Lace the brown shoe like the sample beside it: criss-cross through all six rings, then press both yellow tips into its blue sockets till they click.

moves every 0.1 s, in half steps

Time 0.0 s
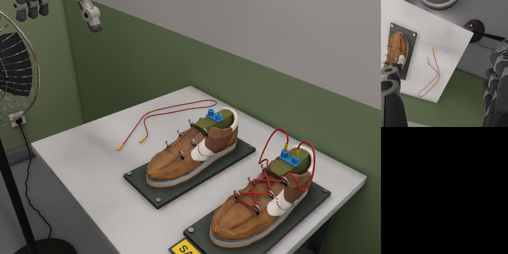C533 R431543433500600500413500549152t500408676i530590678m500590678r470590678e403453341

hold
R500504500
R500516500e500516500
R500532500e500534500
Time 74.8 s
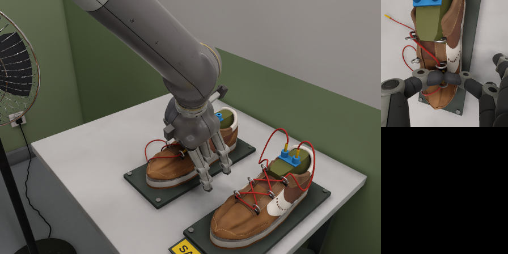C533 R500612411504589545568531434000t500486658i530594677m500508660r470595676e432487345

R500490503507504465500t500513492m500481488
R500486503506506468500t500514491m500479486r500500499
R504482505503506470500t500516490i500501500m500477484r500501500
R507480510499504476500t500514491m500479486r500501500
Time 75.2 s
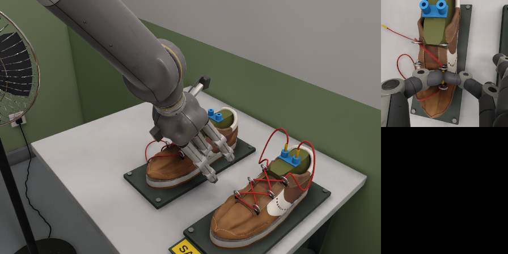C533 R501609412526584547572516432000t500487658i530594677m500508660r470594676e424483340

R510480517493500488500t500511493i500498501m500483490r500498501
R511482522486496498500t500508495m500487493
R512484526481494504500i500498500m500489493r500499501
R514482529473494507500i500501500r500501500
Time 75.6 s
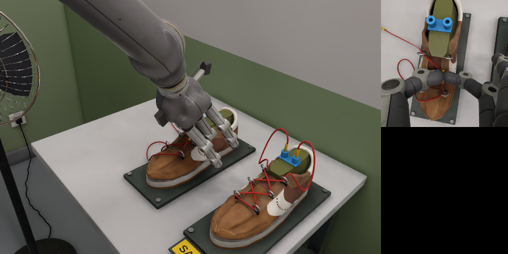C533 R503605417525589538574508433000t500486659i530592677m500508660r470593677e421483346

R519482533468494511500i500502499
R521484535468498514500m500487492r500501499
R522488536472504516500t500510493m500485490
R524492539476510518500t500512492m500482488
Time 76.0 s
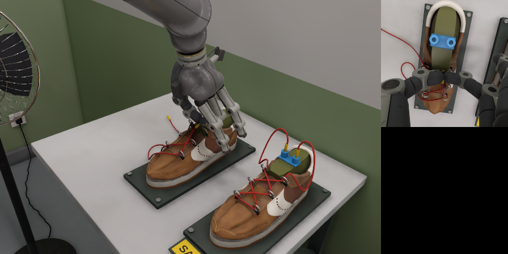C533 R508601424515597517573501432000t500486659i530594677m500508660r470594676e423490361

R524498539477514519500t500513491m500480486
R521504535480512517500t500515490m500478484
R515508526487510512500t500516489m500477483
R509512516495506506500
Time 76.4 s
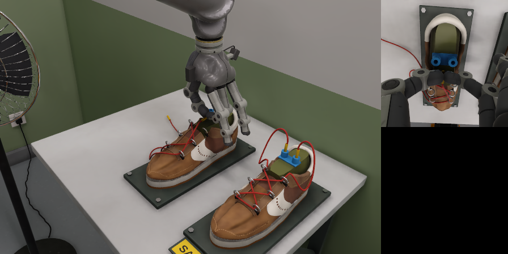C533 R512602431504600504567500426000t500486659i530594676m500508660r470594676e431502374

R506514505t500514491m500480486
R503508500500500500500t500510493i500497501m500484490r500497501
R500502500t500507495m500489493
Ri500499500r500499501
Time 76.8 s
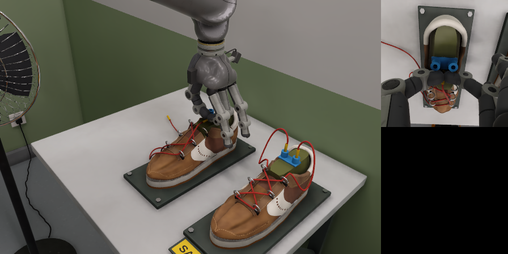C533 R512604431504600503567500425000t500487658i530592677m500508661r470592677e432504376

Ri500501500r500501500
Rt500505497m500492495
Rt500501499i500500501m500498499r500499500
Rt500499500i500499500m500501500
Rt500497500m500503500
Rt500496500m500504500
